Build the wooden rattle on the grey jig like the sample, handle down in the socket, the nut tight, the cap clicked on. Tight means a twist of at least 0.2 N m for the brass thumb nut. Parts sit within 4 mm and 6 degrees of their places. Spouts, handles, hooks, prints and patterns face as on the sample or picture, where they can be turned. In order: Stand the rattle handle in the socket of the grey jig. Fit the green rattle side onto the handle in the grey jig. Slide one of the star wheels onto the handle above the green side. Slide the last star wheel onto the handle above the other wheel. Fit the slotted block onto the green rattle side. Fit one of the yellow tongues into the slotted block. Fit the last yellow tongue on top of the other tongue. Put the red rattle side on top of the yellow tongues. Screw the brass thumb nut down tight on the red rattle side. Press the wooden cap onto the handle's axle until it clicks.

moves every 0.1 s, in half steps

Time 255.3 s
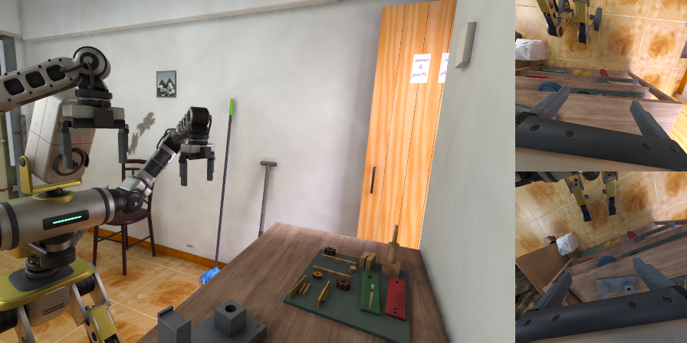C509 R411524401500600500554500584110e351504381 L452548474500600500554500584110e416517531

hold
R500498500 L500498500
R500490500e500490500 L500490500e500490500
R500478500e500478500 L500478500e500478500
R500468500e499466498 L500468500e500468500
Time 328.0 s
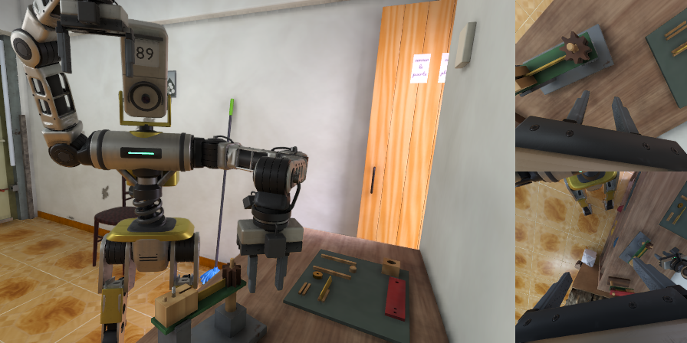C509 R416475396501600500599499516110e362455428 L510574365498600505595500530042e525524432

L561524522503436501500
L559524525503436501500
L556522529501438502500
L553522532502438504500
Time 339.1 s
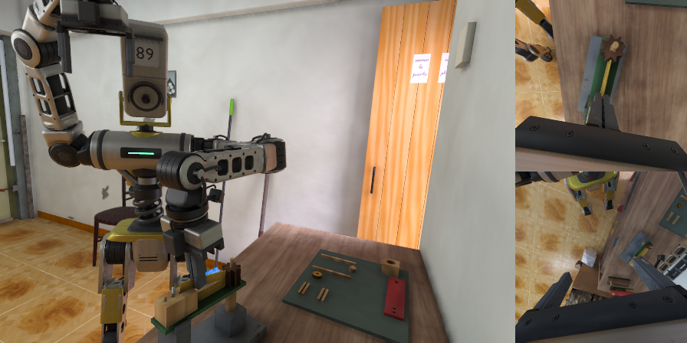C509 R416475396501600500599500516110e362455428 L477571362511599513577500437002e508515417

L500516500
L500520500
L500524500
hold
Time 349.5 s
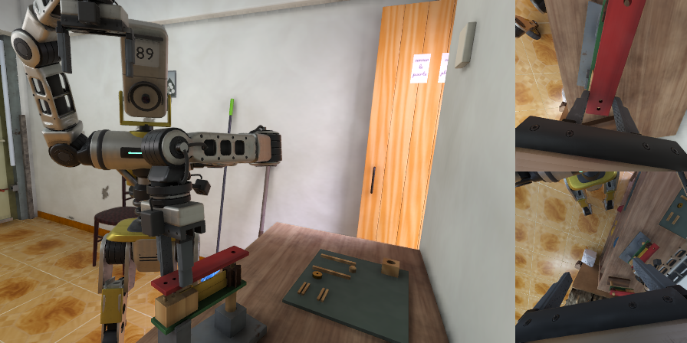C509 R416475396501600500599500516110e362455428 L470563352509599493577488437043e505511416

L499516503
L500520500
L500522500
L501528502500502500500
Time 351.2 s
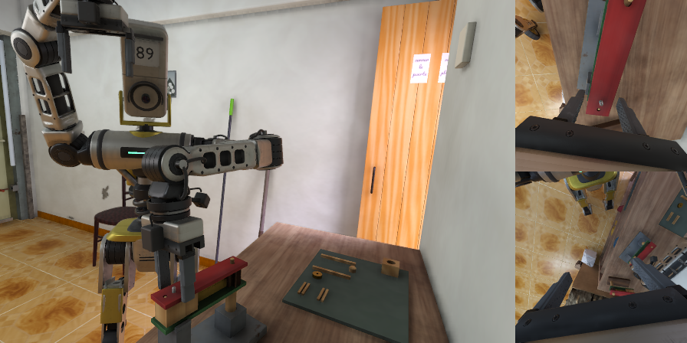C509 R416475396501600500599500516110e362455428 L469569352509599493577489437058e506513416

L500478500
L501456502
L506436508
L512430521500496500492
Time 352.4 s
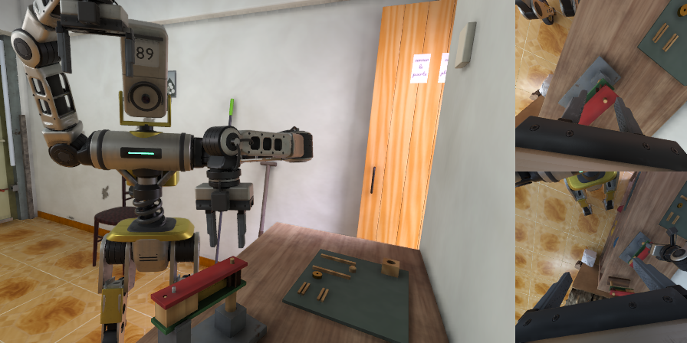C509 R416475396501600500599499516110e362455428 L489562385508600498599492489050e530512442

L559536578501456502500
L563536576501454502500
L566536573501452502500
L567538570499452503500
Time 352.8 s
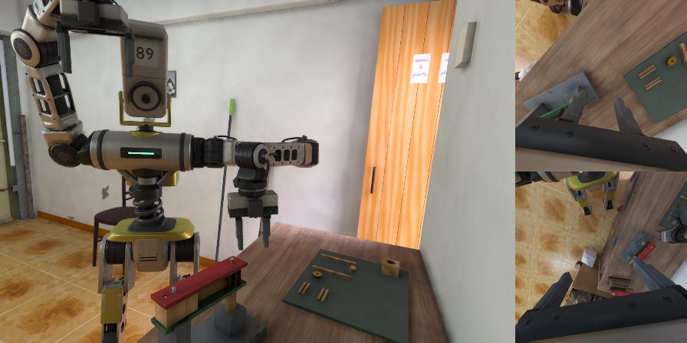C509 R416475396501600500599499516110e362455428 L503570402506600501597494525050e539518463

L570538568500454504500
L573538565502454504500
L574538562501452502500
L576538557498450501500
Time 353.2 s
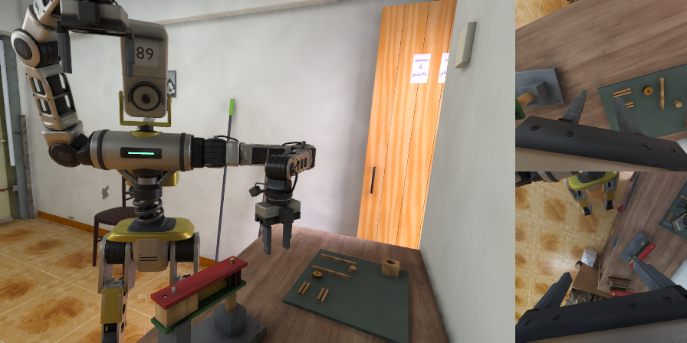C509 R416475396501600500599499516110e362455428 L519579417503600502582497558050e540522484

L580538552498450501500
L583538549498452501500
L582538547498452501500e483512557
L581540545498452501500e485514547
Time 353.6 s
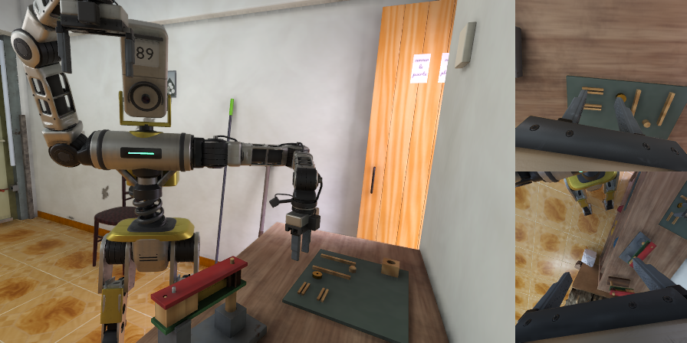C509 R416475396501600500599499516110e362455428 L537587428501600501554498584050e537524500

L574542540496456502500
L562546532498464501500
L535544519500480500500
L514536507
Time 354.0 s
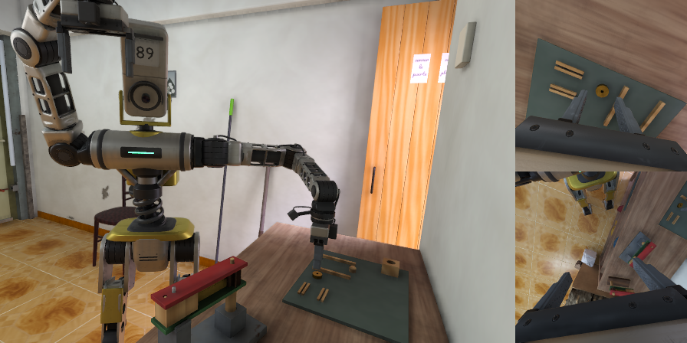C509 R417475396501600500599499516110e361455428 L550597435500600500531500595050e536525504

L503518501
L500504500
L499500498500500500500
hold
L500502500500500500492
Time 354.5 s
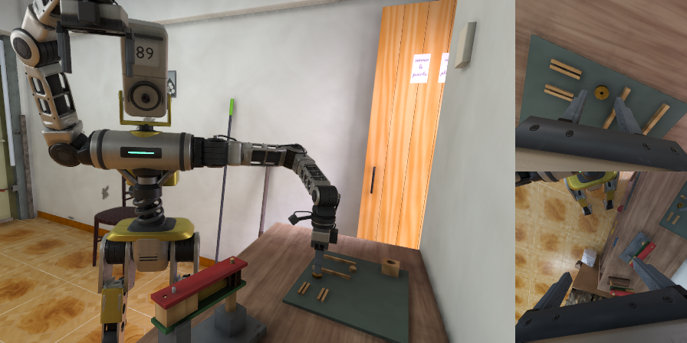C509 R416475396501600500599499516110e361455428 L550599436500600500530500595050e536525503

L498514501
L498528501
L500532500
L500528500
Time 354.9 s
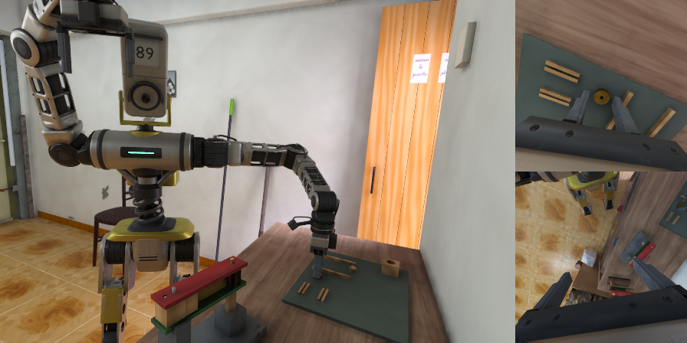C509 R416475396501600500599500516110e361455428 L550604436500600500530500595042e536525502

L498516501
L500504500
hold
L500500500500500500460
L500500500500500500460
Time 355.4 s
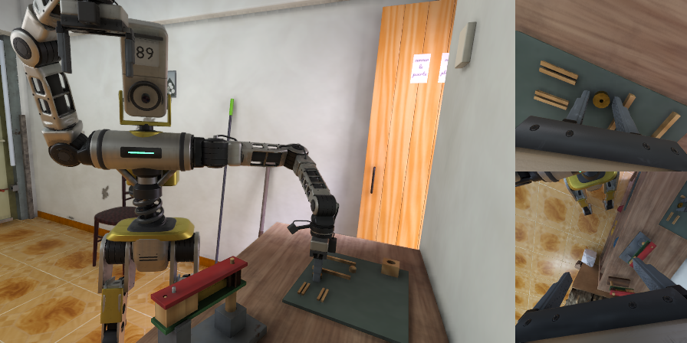C509 R416475396501600500599500516110e361455428 L550606436500600500530500595042e537525501

L500500500500500500460
L500500500500500500490
L500496500500500500490
L500478500500500500490
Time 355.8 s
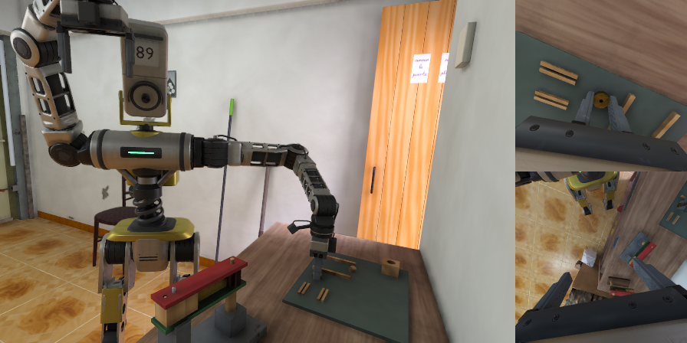C509 R416475396501600500599500516110e361455428 L550606436500600500530500595026e537525501

L499456498
L495436494
L488422488500498500500e496506511
L475422474500494500500e502506495
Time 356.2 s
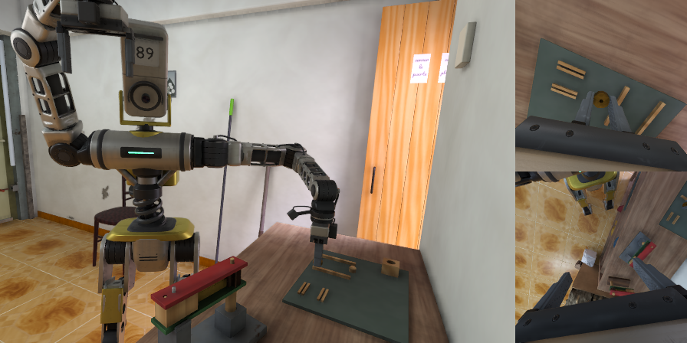C509 R416475396501600500599500516110e362455428 L549593434500600500530500595026e536525504

L461430461500492500500e509500476
L447444445500488500500e514494456
L436456435500486500500
L431462429500486500500
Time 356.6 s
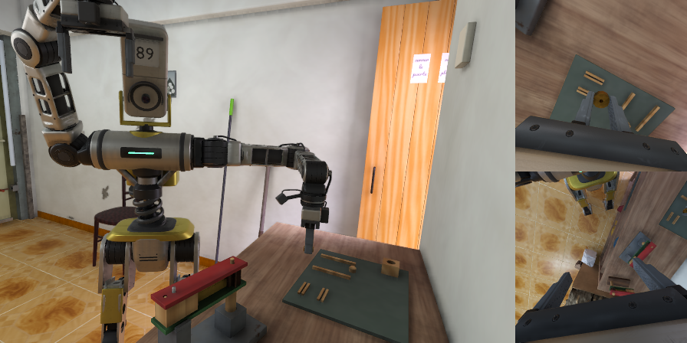C509 R416475396500600500599500516110e362455428 L538580423500600500522500598026e538524495

L431466429501484502500
L430468427501484502500
L429468430500486500500
L429466430498486501500
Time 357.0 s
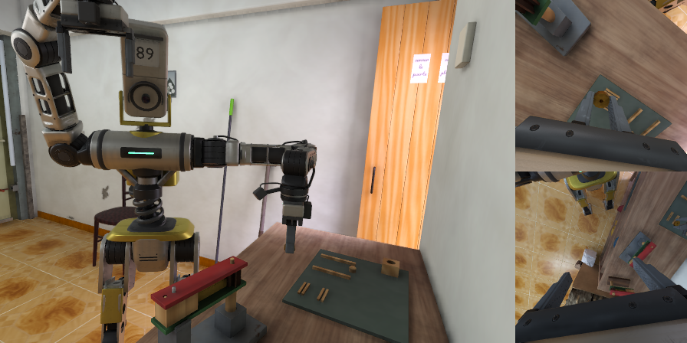C509 R417475396500600500599500516110e362455428 L522573407500600500510500599026e540520477

L431466429498484501500
L432468426500484500500e484470410
L430468427500486500500
L431466429500486500500
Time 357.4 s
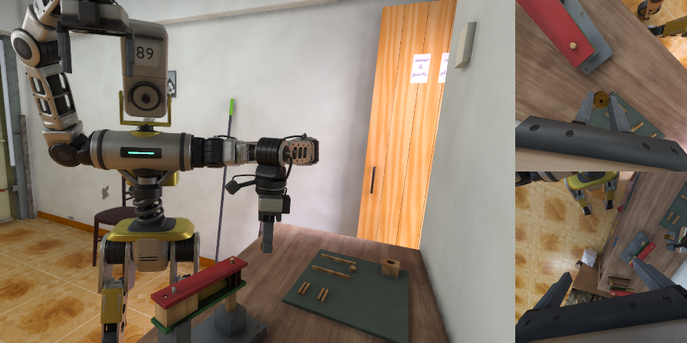C509 R417475396500600500599500516110e362455428 L507565391500600500499500600026e537515456

L431466429498486501500
L431466429498486501500
L431466429500486500500
L429466430499484498500
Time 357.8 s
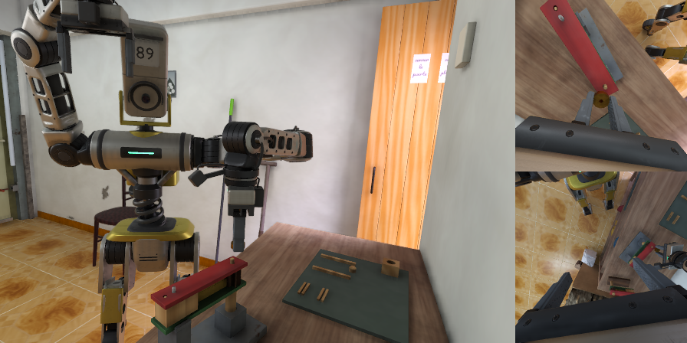C509 R417475396500600500599500516110e362455428 L492558375500600501488499599026e527510437

L429468430497484499500
L431470429498486501500e430476432
L433478430498486501500e425480436
L445508444500488500500e439498451
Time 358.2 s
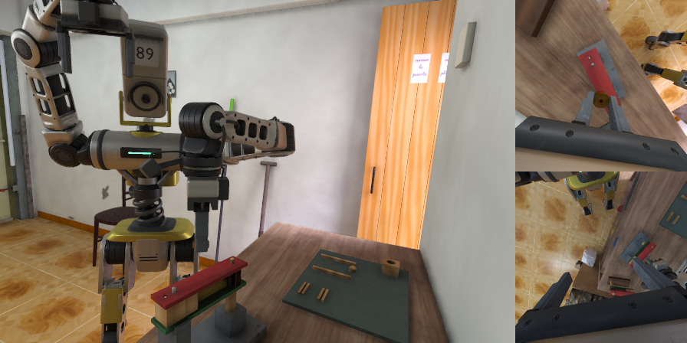C509 R416475396500600500599500516110e362455428 L476551359500600500476500597026e512505422

L461538461500492500500
L483546479
L497538493
L500522500
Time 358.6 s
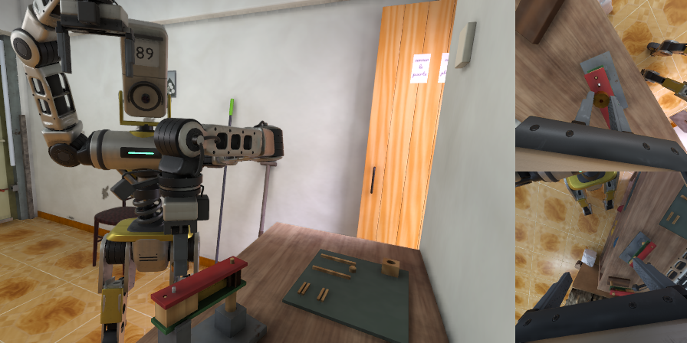C509 R417475396500600500599500516110e362455428 L471560354500600500472500596026e506509417

hold
hold
hold
L499500498500488500500
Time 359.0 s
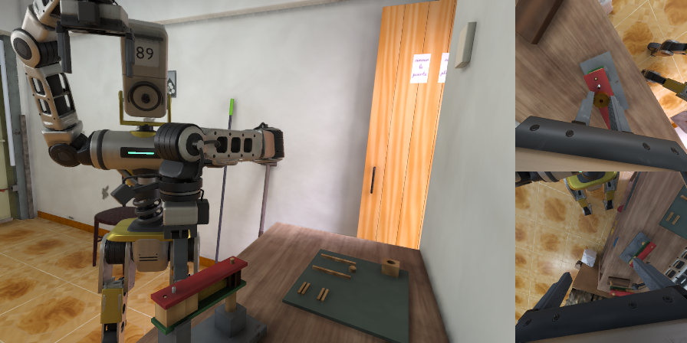C509 R416475396501600500599500516110e362455428 L471560354500600500471500596026e506509417

L496502495500478500500
L495504494500472500500
L495504494500470500500
L495504494500470500500
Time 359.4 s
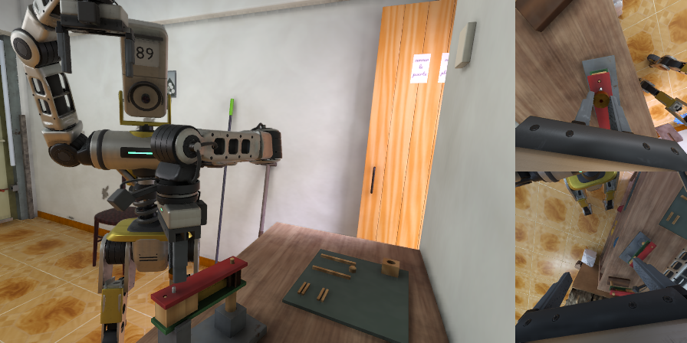C509 R416475396501600500599500516110e362455428 L470561353500600500451500587026e505510416

L495504494500470500500
L496506495500472500500
L496506497500476500500
L496510497498486501500e496494497
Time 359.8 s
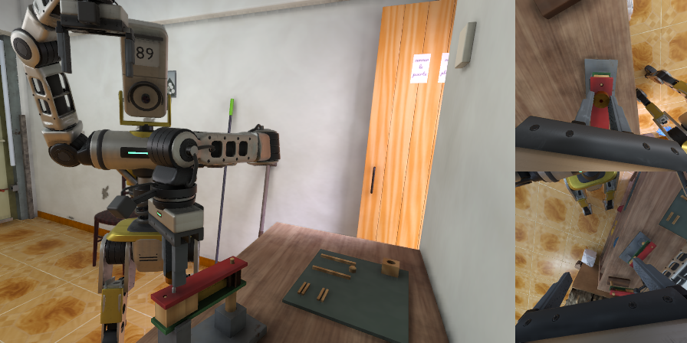C509 R416475396501600500599500516110e362455428 L469563352500600500435500576026e504511415

L499514498e499496498
L500516500e502506499
L500518500500500500500
L500510500
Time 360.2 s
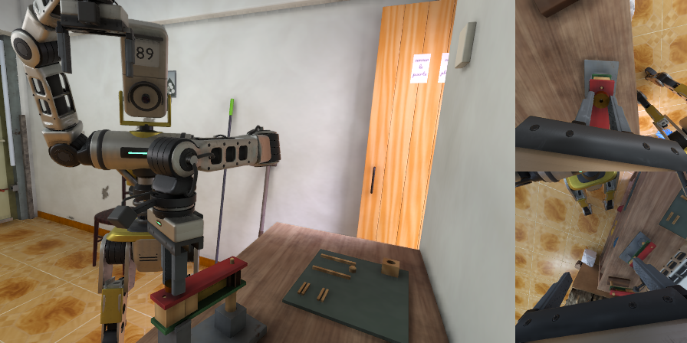C509 R416475396501600500599500516110e362455428 L469566351500600500435500576026e504511415

hold
L500502500
hold
L500502500502508499500
L500502500502546499500
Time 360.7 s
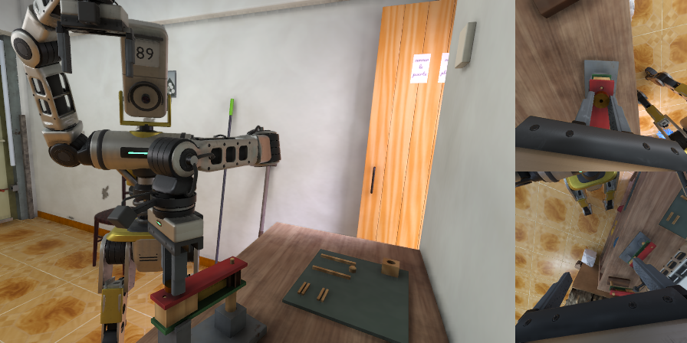C509 R416475396501600500599500516110e362455428 L469566351500600499436500577026e504511415

L500502500501586497500
L500502500500604500500
L501502502500608500500e502504499
L501502502500608500500
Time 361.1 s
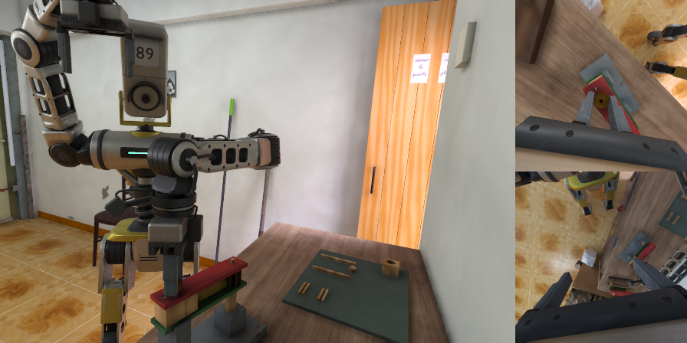C509 R417475396500600500599500516110e362455428 L469566351499600499504501600026e504513415

L500502500501608497500
L502502499501608497500e497502499
L502502499500608500500
L502502499500608500500
